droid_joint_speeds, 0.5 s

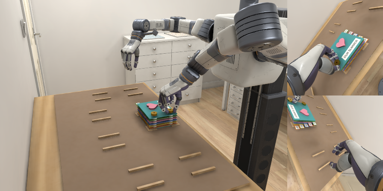R joints 117 93 -113 123 95 -57 -4, 440 -348 149, 0 1 -100, 83 56 1, 34, tips 15 23 124, 24 71 126, 6 72 125, -10 40 66, -21 39 59. L joints 113 31 -124 136 46 -59 98, 413 53 77, 0 0 -100, -92 40 0, 16, tips 15 -28 125, 24 -61 125, 6 -58 125, -10 -43 56, -22 -42 51. Torso joints 671. Base. Camera 815 876 518, -31 -87 -39, -94 34 -2

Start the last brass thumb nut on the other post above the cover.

[0.00, 0.00, 0.00, 0.01, -0.01, 0.00, 0.01, 0.65, 0.000, 0.000, 0.000, 0.000, 0.000, 0.000, 0.000, 0.000, 0.000, 0.000, 0.000, 0.000, 0.000, 0.000, 0.000, 0.37, -0.03, -0.50, -0.24, 0.46, 1.28, -1.40, 0.99, 0.000, 0.000, 0.000, 0.000, 0.000, 0.000, 0.000, 0.000, 0.000, 0.000, 0.000, 0.000, 0.000, 0.000, 0.000, 0.001, 0.000, 0.000, 0.000]
